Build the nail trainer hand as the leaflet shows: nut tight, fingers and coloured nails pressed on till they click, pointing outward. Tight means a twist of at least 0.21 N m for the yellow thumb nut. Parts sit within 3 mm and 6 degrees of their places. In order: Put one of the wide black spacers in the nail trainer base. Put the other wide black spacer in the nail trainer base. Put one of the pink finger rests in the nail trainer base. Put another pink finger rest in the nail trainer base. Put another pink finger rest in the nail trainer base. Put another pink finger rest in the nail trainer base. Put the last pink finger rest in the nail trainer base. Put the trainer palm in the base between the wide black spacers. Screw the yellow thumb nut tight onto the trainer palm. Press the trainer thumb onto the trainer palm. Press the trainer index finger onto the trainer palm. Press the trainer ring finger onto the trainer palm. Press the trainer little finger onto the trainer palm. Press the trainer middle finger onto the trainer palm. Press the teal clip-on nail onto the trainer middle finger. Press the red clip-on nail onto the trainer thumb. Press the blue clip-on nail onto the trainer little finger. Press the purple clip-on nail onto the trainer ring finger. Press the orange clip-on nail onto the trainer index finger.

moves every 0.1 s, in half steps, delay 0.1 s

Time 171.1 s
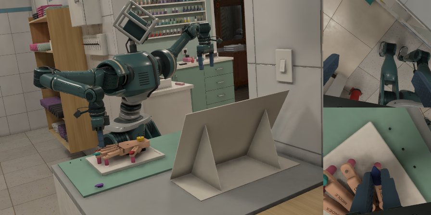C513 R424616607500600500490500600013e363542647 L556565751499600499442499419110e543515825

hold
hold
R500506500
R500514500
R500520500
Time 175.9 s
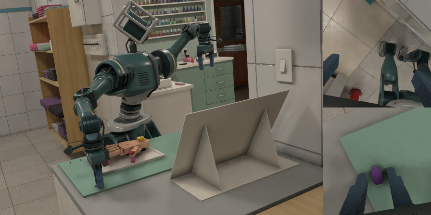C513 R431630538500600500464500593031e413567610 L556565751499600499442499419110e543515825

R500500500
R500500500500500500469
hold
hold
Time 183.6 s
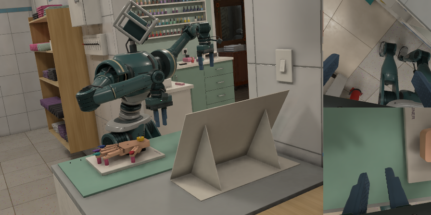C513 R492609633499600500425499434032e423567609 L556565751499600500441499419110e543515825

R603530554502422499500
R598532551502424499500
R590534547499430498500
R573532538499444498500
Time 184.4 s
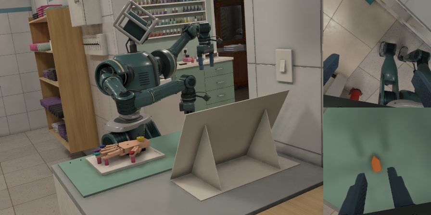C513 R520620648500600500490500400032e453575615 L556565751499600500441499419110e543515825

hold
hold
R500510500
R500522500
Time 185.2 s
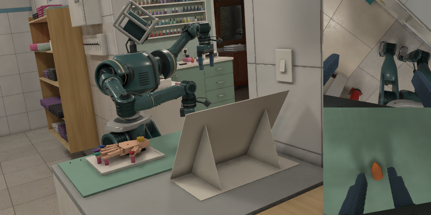C513 R520627648500600500490500401032e453577615 L556565751499600499442499419110e543515825

R500514500
hold
R500500500
R500500500500500500468
hold
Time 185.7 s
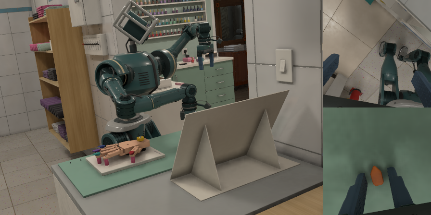C513 R520630648500600500490500401032e452579615 L556565751499600499442499419110e543515825

hold
hold
hold
hold
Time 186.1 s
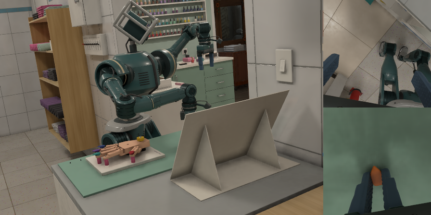C513 R520630648500600500490500401015e452579615 L556565751499600499442499419110e543515825

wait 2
R500484500
R495468495500504500500
R471452479500520500500
R447444461500538500500
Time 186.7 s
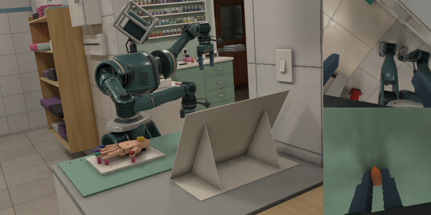C513 R519625647500600500487500401015e450576614 L556565751499600499442499419110e543515825

R427446446500554500500
R416452437500564500500
R410456432501566502500
R410460432501566502500
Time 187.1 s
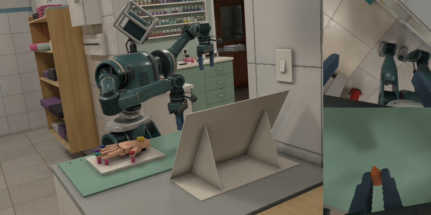C513 R503614635501600500447500415015e430570609 L556565751499600499442499419110e543515825

R408464432500568500500
R408470432500568500500
R405480429501570502500
R405488429501570502500
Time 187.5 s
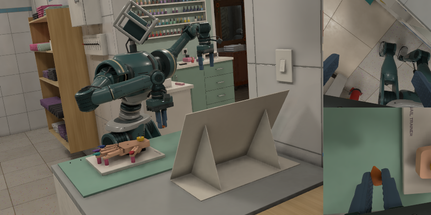C513 R483606620501600500412501452015e406563612 L556565751499600499442499419110e543515825

R405494429500570500500
R405498427498572501500
R405500427498572501500
R405502429500570500500
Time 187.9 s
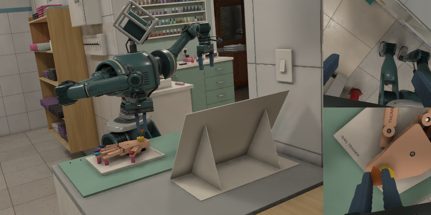C513 R462605603500600500400500505015e387556620 L556565751499600499442499419110e543515825

R405502429500570500500
R405504429500570500500
R410508432500566500500e466488528
R419514440498560501500e479492521
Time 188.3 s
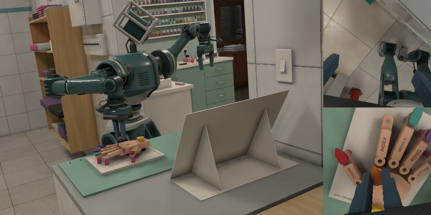C513 R442606588500600501417500555015e377550628 L556565751499600499442499419110e543515825

R444518456498542501500
R468518474498524501500
R487510489498510501500
hold
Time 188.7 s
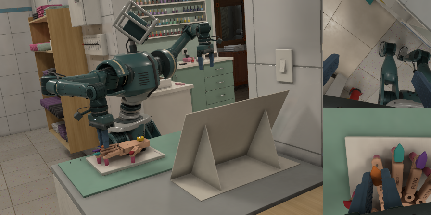C513 R431610579500600500435500576015e375549630 L556565751499600499442499419110e543515825

hold
hold
R500512500502500499500
R500522500501500498500
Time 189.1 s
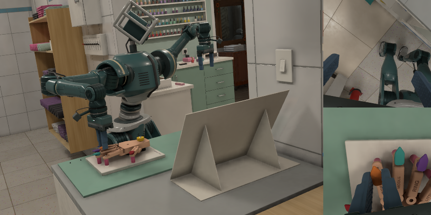C513 R431611579500600500436500576015e375549630 L556565751499600499442499419110e543515825

R502526499
R502526499
R500522500
R500516500
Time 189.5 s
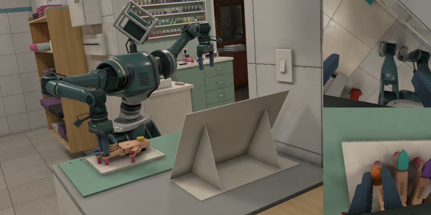C513 R431616579501600500435501576015e375549629 L556565751499600499442499419110e543515825

R500508500
hold
hold
hold
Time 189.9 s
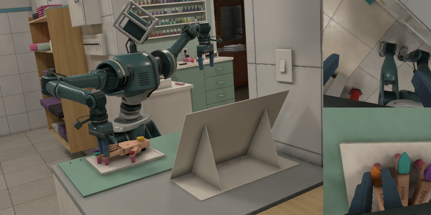C513 R431617579501600500436501576015e375549629 L556565751499600499442499419110e543515825

R500506500
R502512499
R502518499
R502524499
R500524500
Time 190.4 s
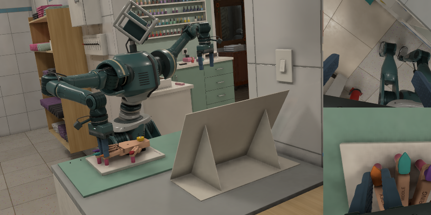C513 R431618579501600499436501577015e375549629 L556565751499600499441499419110e543515825

R502522499502498499500
R502516499
R502508499502500499500
R502500499
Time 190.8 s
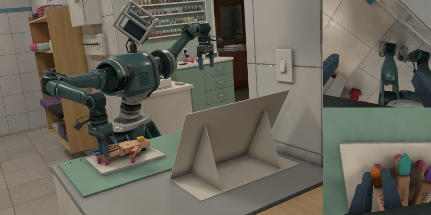C513 R431618579501600500435501576015e376549629 L556565751499600499442499419110e543516825

R502494499
R502492499
hold
R502492499
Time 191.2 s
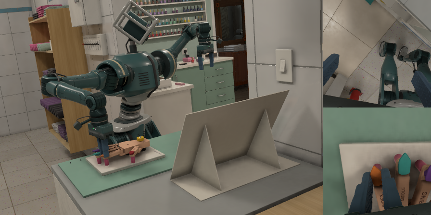C513 R431618579501600501435500576015e376549629 L556565751499600500442499419110e543516825

hold
R502492499499500498510
R502492499499500498507
hold
hold
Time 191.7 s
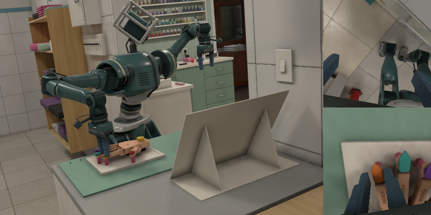C513 R431616579502600500435501576022e375549629 L556565751499600499442499419110e543515825

R498500501
R500486500
R501468502
R497448503
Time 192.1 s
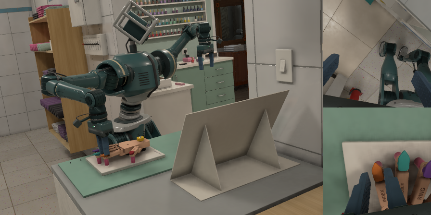C513 R431613579502600500435501576022e375549630 L556565751499600500442499419110e543515825

R489434505500500500540
R454442521501500502540e470488533
R419460537501500502540e449478562
R404478544501500502540e447470575
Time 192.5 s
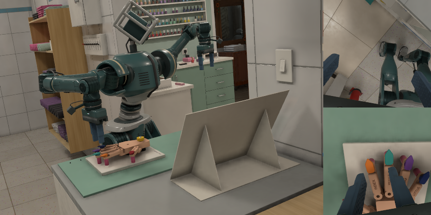C513 R422601583501600500435501576043e368546637 L556565751499600500442499419110e543515825

R408488541501500502537e453474576
R432494530
R457496518
R480498510
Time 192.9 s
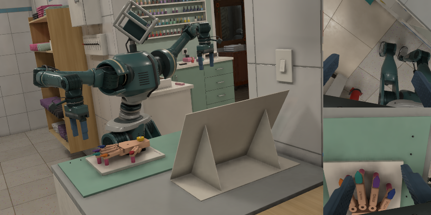C513 R406599590501600500435500576079e361542650 L556565751499600499442499419110e543515825

hold
hold
hold
hold
